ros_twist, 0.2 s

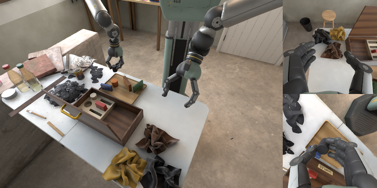R 232 -396 119, 5 -6 -100, -46 88 -7, 27, tips 0 -42 146, 23 -1 140, 0 4 144, -23 -1 140. L 582 -3 280, 66 -27 -70, -37 -93 0, 79, tips 0 49 145, 23 -48 146, 0 -47 147, -23 -48 146. Base. Camera 978 -32 729, -65 -18 -74, -22 97 -4

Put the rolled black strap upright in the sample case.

right_twist: {linear: {x: 0.158, y: -0.054, z: 0.060}, angular: {x: -0.04, y: 0.00, z: 0.05}}
right_gripper: {position: 0.013}
right_thumb: {thumb_x: 0.000, thumb_y: 0.000, thumb_z: 0.000}
right_index: {index_x: 0.000, index_y: 0.000, index_z: 0.000}
right_middle: {middle_x: 0.000, middle_y: 0.000, middle_z: 0.000}
right_ring: {ring_x: 0.000, ring_y: 0.000, ring_z: 0.000}
left_twist: {linear: {x: 0.000, y: 0.000, z: 0.000}, angular: {x: 0.00, y: 0.00, z: 0.00}}
left_gripper: {position: 0.079}
left_thumb: {thumb_x: 0.000, thumb_y: 0.000, thumb_z: 0.000}
left_index: {index_x: 0.000, index_y: 0.000, index_z: 0.000}
left_middle: {middle_x: 0.000, middle_y: 0.000, middle_z: 0.000}
left_ring: {ring_x: 0.000, ring_y: 0.000, ring_z: 0.000}
cmd_vel: {linear: {x: 0.000, y: 0.000}, angular: {z: 0.00}}
